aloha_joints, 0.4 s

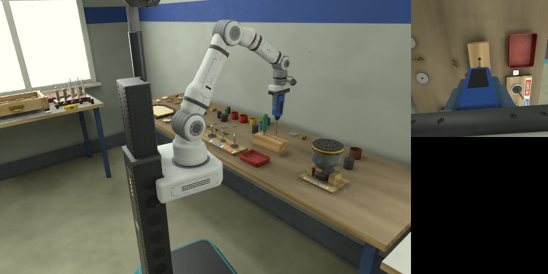R joints -8 26 95 0 58 88, 600 81 1015, 0 1 -100, -99 -17 0, 42. Torso joints 485. Base. Camera -398 -1061 1484, 41 82 -39, 89 -46 -4
[-0.147, 0.454, 1.663, 0.006, 1.020, 1.543, 0.38, 0.485, 0.000, 0.000, 0.000]

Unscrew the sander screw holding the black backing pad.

[-0.111, 0.339, 1.534, 0.005, 1.265, 1.578, 0.29, 0.485, 0.000, 0.000, 0.000]
